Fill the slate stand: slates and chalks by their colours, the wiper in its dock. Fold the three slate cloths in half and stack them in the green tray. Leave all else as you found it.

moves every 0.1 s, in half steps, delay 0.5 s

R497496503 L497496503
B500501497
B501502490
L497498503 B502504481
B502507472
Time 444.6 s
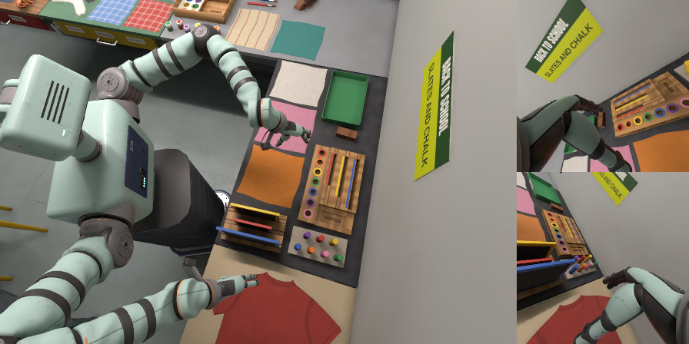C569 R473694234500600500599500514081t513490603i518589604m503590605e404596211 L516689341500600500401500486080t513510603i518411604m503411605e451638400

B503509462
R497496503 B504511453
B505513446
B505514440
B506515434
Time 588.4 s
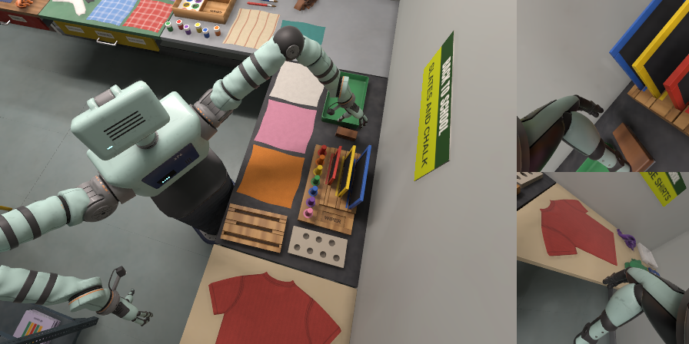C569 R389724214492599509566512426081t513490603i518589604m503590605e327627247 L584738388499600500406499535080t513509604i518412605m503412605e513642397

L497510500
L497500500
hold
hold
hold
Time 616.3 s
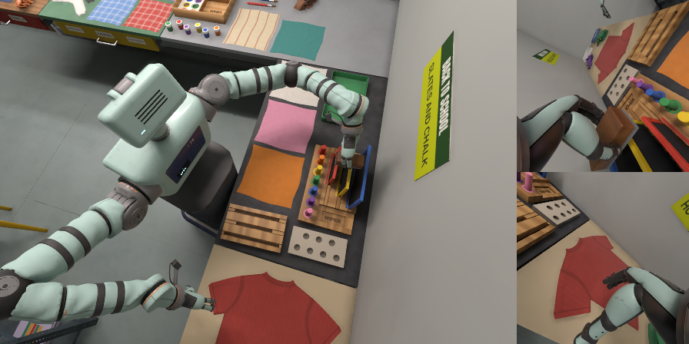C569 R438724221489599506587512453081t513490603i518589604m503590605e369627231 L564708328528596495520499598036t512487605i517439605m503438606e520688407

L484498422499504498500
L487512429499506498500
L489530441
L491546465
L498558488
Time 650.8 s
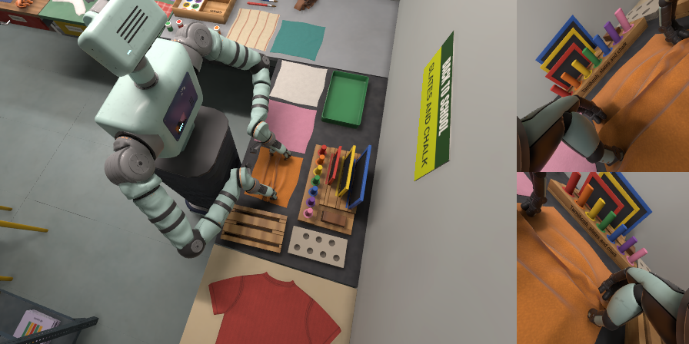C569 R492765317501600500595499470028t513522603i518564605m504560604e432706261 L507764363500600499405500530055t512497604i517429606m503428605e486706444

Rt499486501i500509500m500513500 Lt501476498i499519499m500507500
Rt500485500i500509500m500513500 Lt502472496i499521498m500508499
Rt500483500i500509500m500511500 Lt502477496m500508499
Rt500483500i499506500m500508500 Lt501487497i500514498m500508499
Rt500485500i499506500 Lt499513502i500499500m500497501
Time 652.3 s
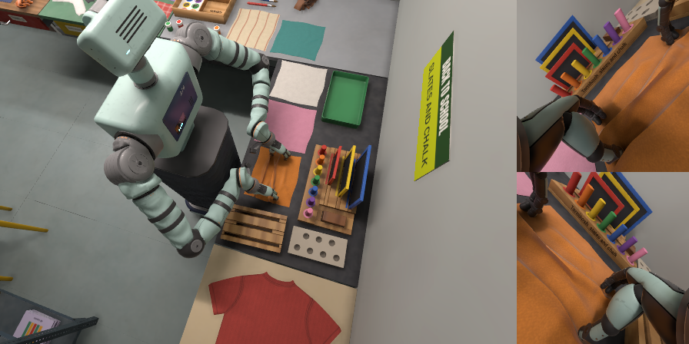C569 R492765317501600500595499470061t513502604i517574605m504577605e432706261 L506764363500600499405500530051t513493604i518428605m503431604e486706444

Rt500506499i500492498m500491499
R498498501t499499502i500497500m500495500 Li500502500
Rt499497503i500498500m500498501
R500500500t499494503i500501500m500502501 L500502500t500498500i500501500m500499500
R502502499501500502500t499489504i500506502m500506502 L501506502501500502500t500488500i500507500m500504500
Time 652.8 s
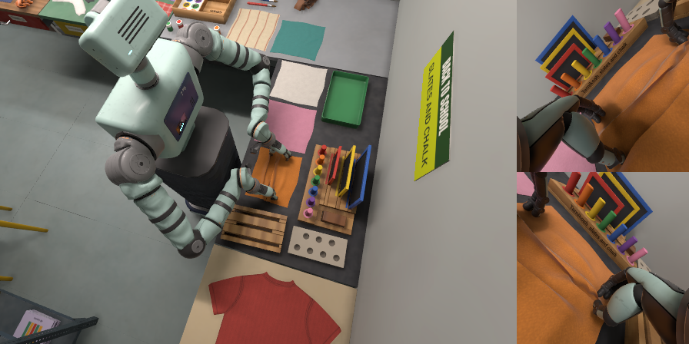C569 R492765317501600500595499470004t515539598i517551603m504559603e432706260 L507764362500600499405500530058t513496604i518425605m503426605e486707444

Rt499483504i500509502m500507502 L500508503t501478497i500514499m500507499
Rt499478503i501515502m500513502 Lt502470495i500519498m500510499
Rt499476501i501520501m500517501 Lt502473494i500516497m500511499
Rt499477500i501520500m500517500 Lt501486497i500512498m500510499
Rt500479499i500516499m500515500 Lt498518503i500496500m500499501
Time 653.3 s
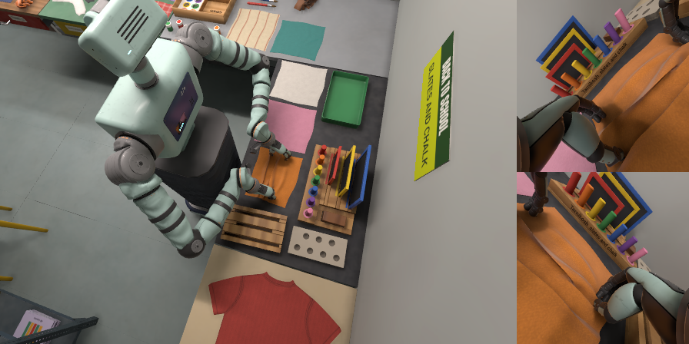C569 R492765317501600500595499470003t514536601i517551603m504553603e432706261 L507764363500600499405501530054t513494604i517428605m504426605e486707444

Rt500484499i500513499m500511500 Lt498525505i500491501m499493502
Rt500488499 Li500490501m499491502
R498502501t500506501i500494501m500500501 Lt500514501i500490501m499492502
Rt501522500i500484501m500494501 Lt500513501m500492502
Rt502532496i499477499m500490500 Lt500513500i500493500
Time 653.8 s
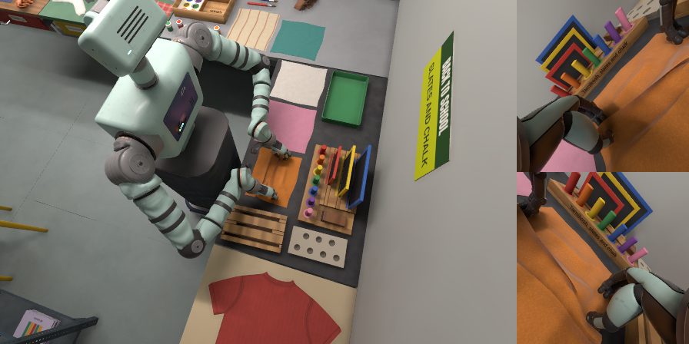C569 R493765317500600500595500470045t513512604i518569605m504569604e432706260 L508764362501600500405501530016t515466600i518438604m504437604e486707444

R500500500t502531494i499481498m500489499 L503498500500500500500t500511500m500492501
Rt502525493i500486497m500488498 Lt500510500
Rt501515495i500489497m500487498 L500500500t500502500i500501500
Ri500491498m500488499 Lt500496500i500504500
Rt500507498i500492498m500490499 Li500505500
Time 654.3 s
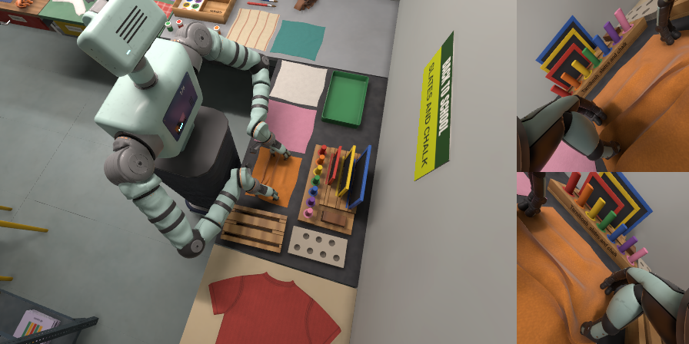C569 R492764317500600500595500470048t513509605i518568605m503572605e432706261 L506764363500600500405500530043t513487604i518430605m503433605e486707444

Rt500502500i500495499m500494500 Lt500496500
Rt499501501i500496499
R500498500t499499502i500497500m500497500 Lm500496501
Rt499496502i500499500m500498500
Rt499496502i500500501
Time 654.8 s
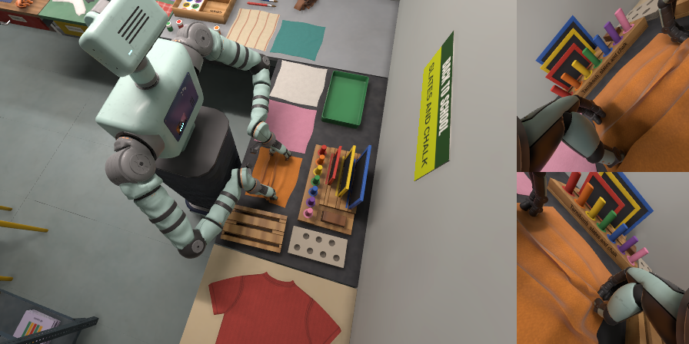C569 R493765317500600500595500470004t515537599i517551603m503556604e432706260 L507764363501600500405501530053t513494604i518428605m503430605e486707444

Rt499495502m500499500 Lt500499500m500497501
Rt499496502i500501501
Rt499496502m500500501
hold
Lm500497501
Ri500502500 Lt500498500i500501500m500499500
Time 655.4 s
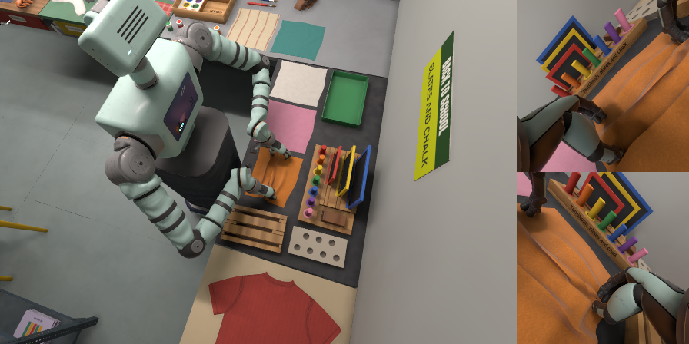C569 R493765317500600500595500470006t514533602i517551604m503553604e432706260 L507764363501600500405501530049t513492604i518430605m503429605e486707444

R502498499t499492501i500507501m500505501 L498504501t500490500i500507500m500503500
R503498500t499493500i500504500m500503500 L498506501501500502500t501481497i500512499m500506499
Rt500488500i500509500m500509500 Lt502471494i499518497m500510499
R500498500t500484500i500511500m500513500 L498506501m500511498
Rt500484500m500514500 Lt501489497m500511499
Rt500486500i500508500m500511500 Lt499502501i500501500
Rt500491499i500505500m500508500 Lt499508503i501497501m500508500
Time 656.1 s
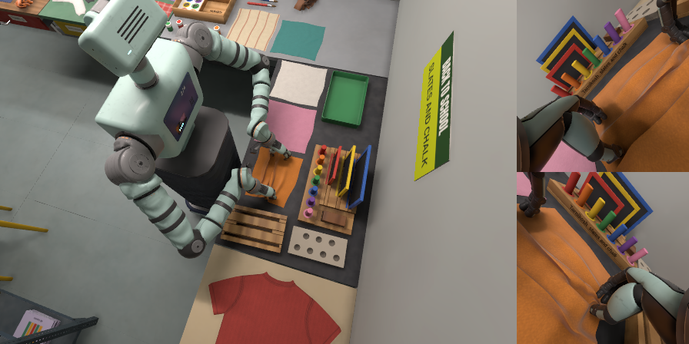C569 R493764317500600500595500470017t513526604i518555605m503555605e433706260 L507764363500600500405500530042t513487604i518435605m503430605e486707444

Rt500499500i500504500 Lt499509503i501496502m500507500
Rt500503500i500501500m500505500 Lt499507503i501496502
Rt500513500i500494500m500497500 Lt499514503i500490502m500502501
Rt501522497i500487498m500492499 Lt499515502i500488501m500499501
Rt502528494i500482497m500488499 Lt500515501i500487501
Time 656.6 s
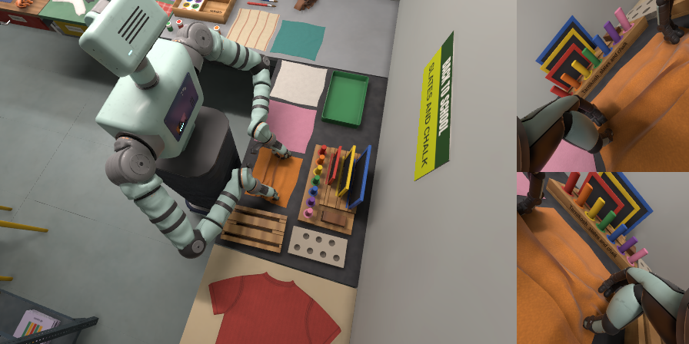C569 R493764316500600500595500470048t513508604i518567605m503570605e433706260 L507764362501600500405501530014t514468601i517448603m503435604e486707443

Ri500486497m500490499 Lt500514500i500488500
Rt501507499i500494500 Lt500513500i500491500m501499501
Rt499497502i500500501m500496500 Lt500511500i500492500
Rt499494503 Lt500504500
Rt499490503i500505501m500501501 Lt500491500i500506500m500502500
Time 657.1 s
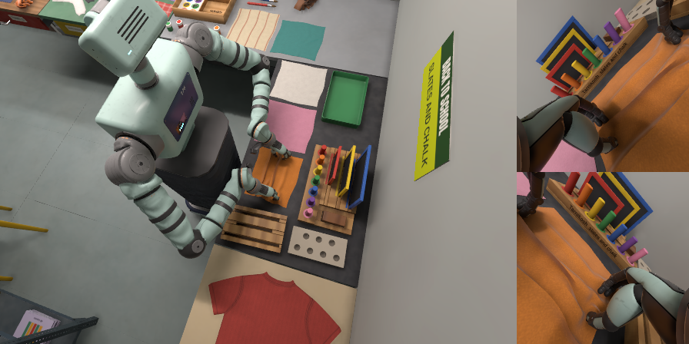C569 R493764316500600500595500470022t513527602i518557604m503565604e433706260 L507764362501600500405501530032t513481604i518437605m503434605e486707443

Rt499485503i500510502m500505502 Lt501479497i500514499m500505499
Rt499484502i500512501m500506501 Lt502470493i500520497m500508498
Ri500509501 Lt502472492i500518496m500509498
Rm500504500 Lt501486496i499514497m500506499
Rt500496500 Lt500501501i500508499
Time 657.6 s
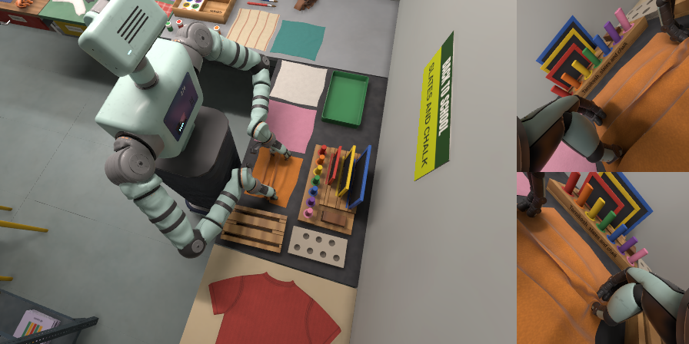C569 R493764317500600500595500470013t513530602i518552604m503558604e433706260 L507764363501600500405501530046t513490604i518429605m504434605e486707443

Rt500497500m500503500 Lt499508504i500502501m500502501
Lt499509504i500500501m500501501
Rt500499500i500501500 Lt499507503i500499501m500501501
Rm500499500 Lt499512503i500497501m500499501
Lt499516502i500490501m500493501
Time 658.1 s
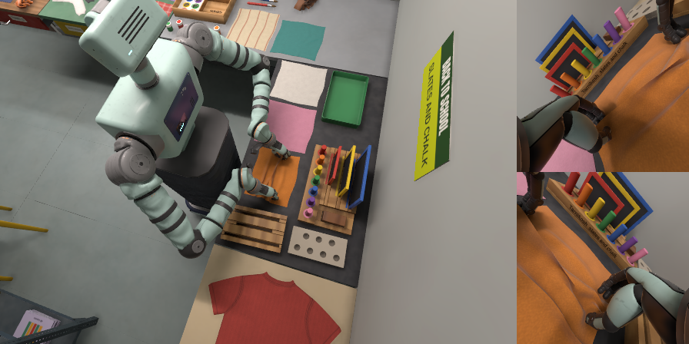C569 R493764316500600500595500470037t512515604i518564605m503564605e433706260 L507765362501600500405501530006t514462599i517445603m504442603e486707443

Lt500515502i500488502m500491502
Lt500515501i501487501m500491501
Lt500514501i501488501m500492502
Lt500512500i501489500m500493501
L500498500500500500500t500510500i501490500
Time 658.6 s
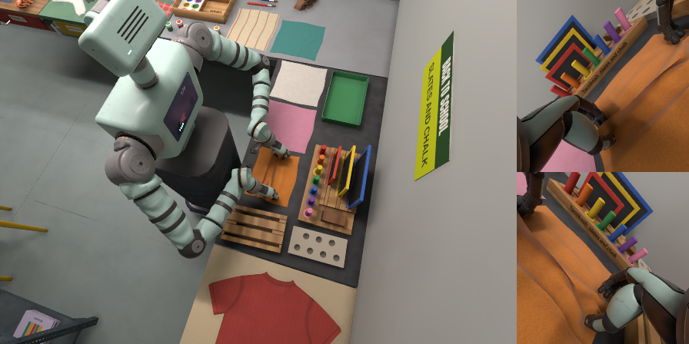C569 R493764316500600500595500470039t512514604i518564605m503565605e433706260 L507764363501600500405501530020t513475603i517443604m504441604e486707444

Lm500493501
Rt500501500 Lt500502501i500498501
Lt500495501i499504501m500496502
Lt500494500i499506500
Lt500493500i499507500
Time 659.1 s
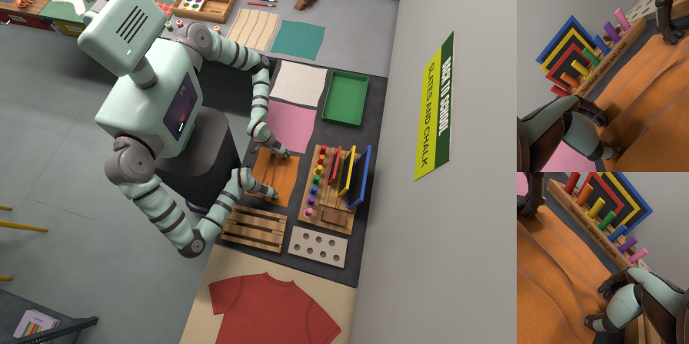C569 R493764317500600500595500470039t512513604i518565605m503565605e433706261 L507764363500600500405500530044t513490604i518432605m504435605e486707444

Rt500502500i500497500m500498500 Lm500498501
R498502501t500505500i500495500m500496500 L500504500t500498500i500502500
R496504501 L500506500m500499501
Ri500495500m500496500 L498506501
Rt500505500i500499500m500496501 L498506501500500503500i500499500m500499501
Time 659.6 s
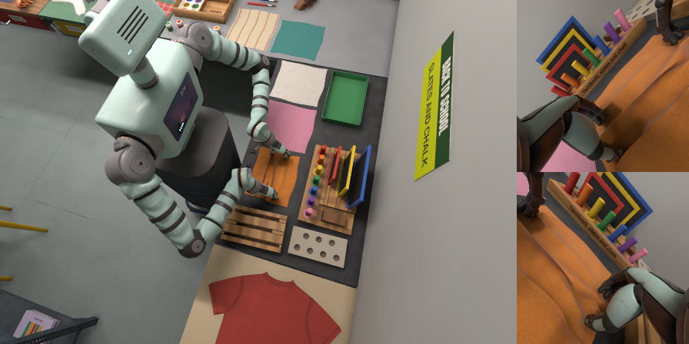C569 R493764316500600500595500470038t512514604i518565605m503564605e433706260 L507764363501600500405501530041t513488605i517434606m503433606e486707444

Rm500496500
Rm500495500
Rt500506500m500495500 Lm500500501
Rm500495500
Rt500501500m500495500 Li501499500
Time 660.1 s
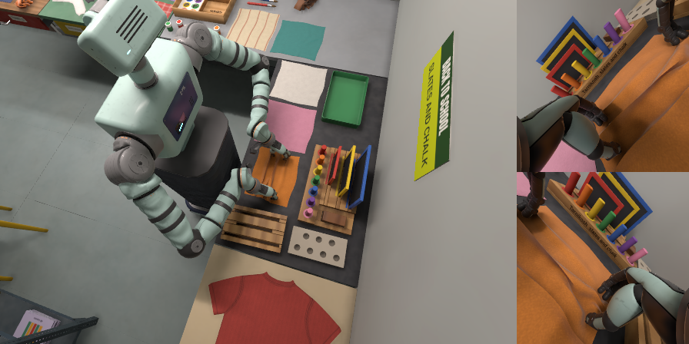C569 R493764317501600500595500470034t512516604i518564606m503560605e432706261 L507764362501600500405501530039t513486605i517436606m503434605e486707443

Rm500494500
Rt501508498i500495499m500497499 Lm500501501
Rt502519496i500489498m500495498
R496506501t503528491i500484496m500492496
Rt503526491i500485496m500491497
Ri500490497m500491497 Lm500501501
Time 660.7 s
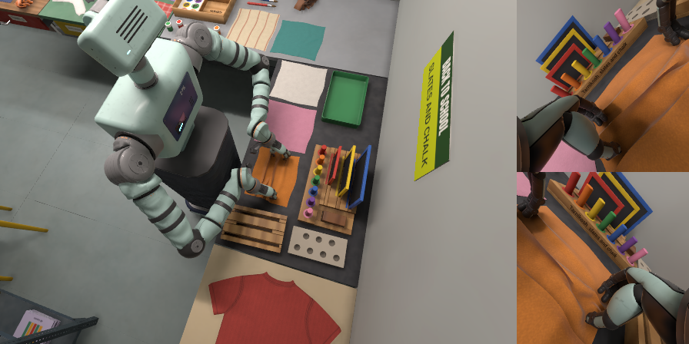C569 R493764317500600500595500470031t512516605i518564606m503556606e433706261 L507764362500600500405501530039t513487605i518436605m503434605e486707443

Ri499492497m501492498 Lt500498499
Rt501512495i499491497m501492498 Lt500497499
Ri499490497m501492498 Li499499499
Rt501513494m500491497 Lt500499500
Rt501514494i500489496m500491497 Lt500501501
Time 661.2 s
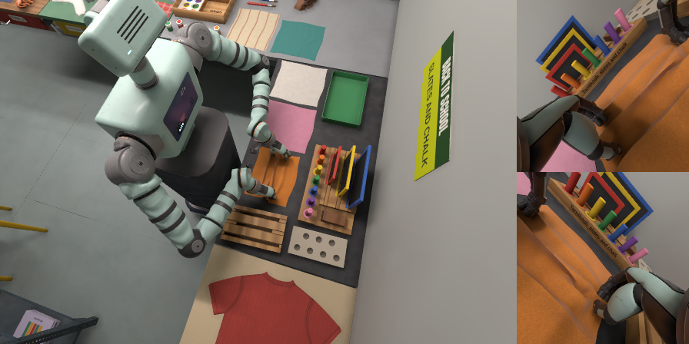C569 R493765317500600500595500470001t514537600i518551603m503551603e432706261 L507764362500600500405500530039t513487605i518436605m503435605e486707443

Ri500488496m500491497 L496506501i500500501m500501501
Rt501515493m500491497
Rm500490497
Rt501516493i500487495 Lt500502500
hold
Rt502522489i499483493m501488495
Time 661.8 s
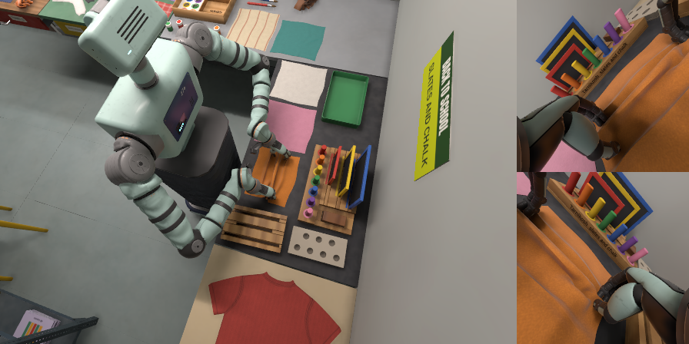C569 R493765317500600500595500470000t514537601i517551604m504549604e432706261 L507764362501600500405501530037t513485604i517434605m503435605e486707443

Rt503526484i499480490m501486493 L496504501t500503500i501501499
R496502498t504527483i499478489m502485493 L496502501
hold
Rt505528482 Lt499500500
Ri500477489 Lt500499500m500502500
Rm504487494
hold
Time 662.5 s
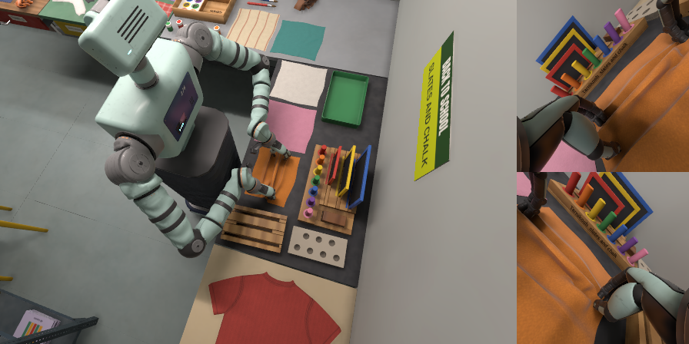C569 R493765317500600500595500470000t513537602i515551604m500547604e433706261 L507764362500600500405501530038t513487604i518436605m503435605e486707443

Rm504486493
Rt504529481
R496502501i500476488
hold
hold
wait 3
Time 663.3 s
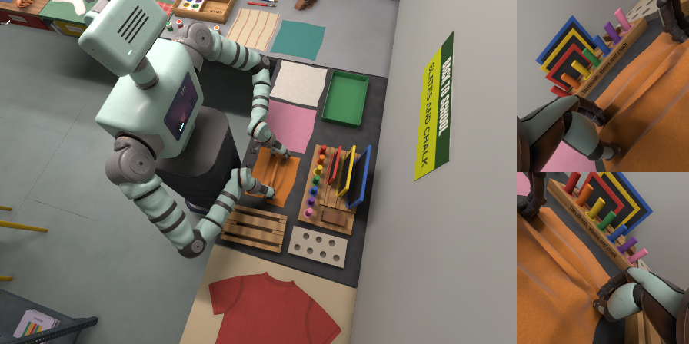C569 R493764317500600500595500470000t514537602i517550605m502545605e432706260 L507764362500600500405500530038t512487604i518436605m503435605e486707443

hold
hold
hold
L496500501
hold
Lm501503500
Li499499501
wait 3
L496498501
hold
L498500501
hold
L498498501
hold
Lm499501499
hold
hold
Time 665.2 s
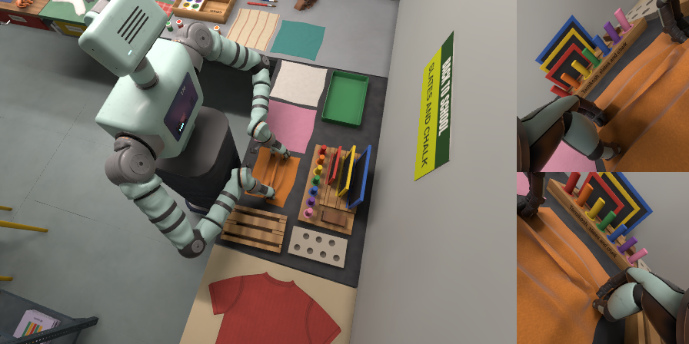C569 R493764316500600500595500470000t515537602i517550605m502545605e432706261 L507764362500600500405500530038t513487604i517435606m504437605e486707444

Lm500499500
Li500501500m500498501
hold
Li501501499
hold
hold
hold
Lm500498500
Li499500501
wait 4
Li500499500
hold
hold
Li500499499
Lm501500501
hold
hold
Li500500501
Lm500499500
hold
Li500501500
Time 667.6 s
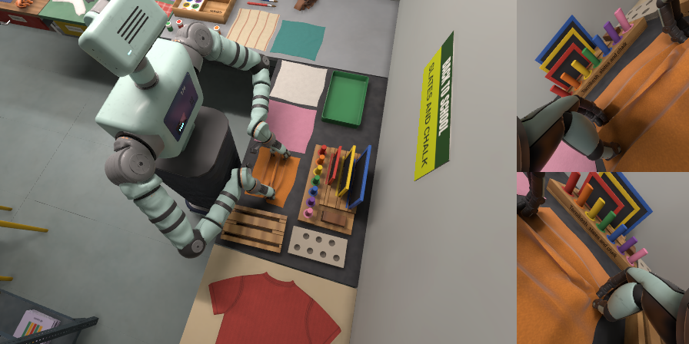C569 R493764317500600500595500470000t515537602i517550605m502545605e432706261 L507764363500600500405500530039t513486604i518435605m504435606e486707444

hold
Lm499499500
hold
hold
hold
Lm500500501
hold
hold
L498498501
hold
hold
Lm500500499
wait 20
L498496501t500503500i500497500m500497500
L498494501
hold
hold
Lt500496500i500503500m500503500
Lt500494500i500505500m500505500
Li500505500
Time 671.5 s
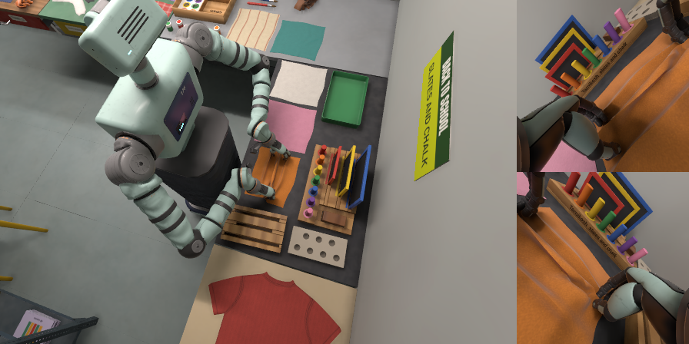C569 R493764316500600500595500470000t515537602i517550605m502545605e432706261 L507764363500600500405500530041t512487604i518434605m503434605e486707444

Lt500495500i500505500m500505500
Lt500496500i500506500m500504500
Lt500496500i500506500m500504500
Lt500496500i500506500m500504500
Lt500496500i500506500m500504500
Lt500496500i500506500m500504500
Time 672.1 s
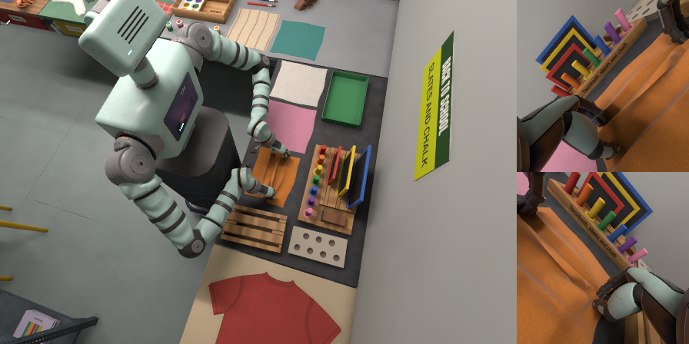C569 R493764316500600500595500470000t515537602i517550605m502545605e432706261 L507764363500600500405500530034t513484604i518437605m503437605e486707444

Lt500495500i500506500m500504500
Li500506500m500504500
Lt500496500i500506500m500504501
Lt500495500i500506500m500504501
Lt500495500i500507499m500505500
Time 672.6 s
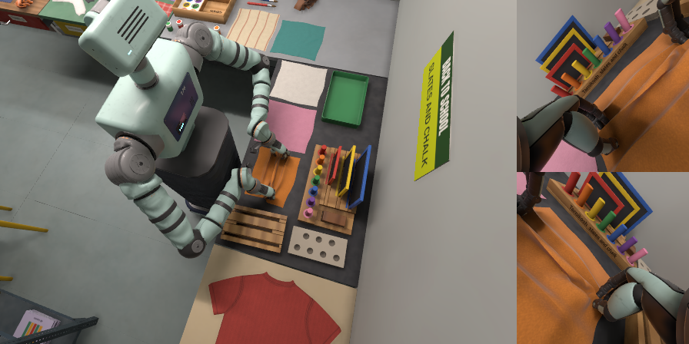C569 R493764316500600500595500470000t515537602i517550605m502545605e432706261 L507764363500600500405500530021t513478605i518446606m503443605e486707444

Lt500495500i500507499m500506500
Lt500495500i500506499m500506500
Lt500494500i500505499m500506500
Lt500493499m500506499
Lt500497499m500507499
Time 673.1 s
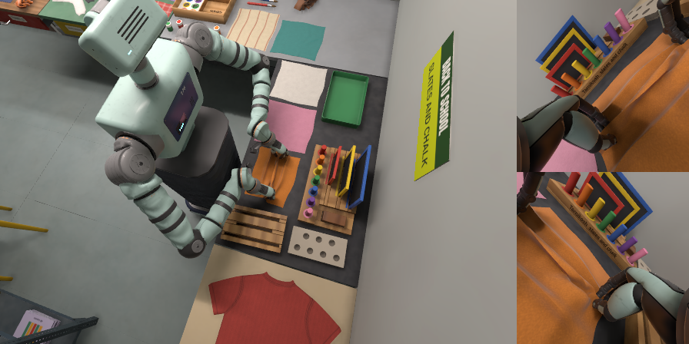C569 R493764316500600500595500470000t515537602i517550605m502545605e432706261 L507764363500600500405500530008t513472605i518454606m503449606e486707444

Lt500489497i499506498m500504498
Lt502475489i497516492m501507495
Lt505462479i496524486m501511492
Lt506459475i496527484m501513492
Lm501513492
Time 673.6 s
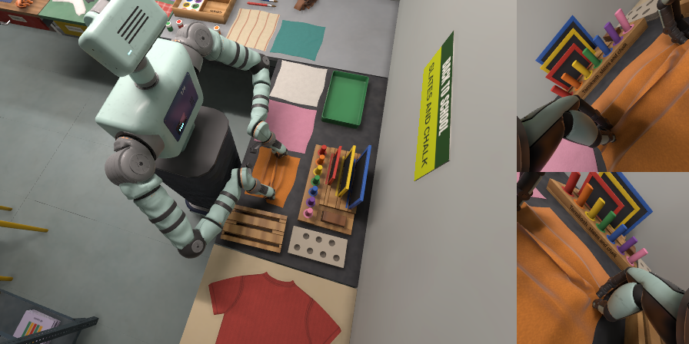C569 R493764316500600500595500470000t515537602i517550605m502545605e432706261 L507763363500600500405500530000t513470606i518458606m503457606e486707444

hold
Lt505460475
hold
Li496527483
hold
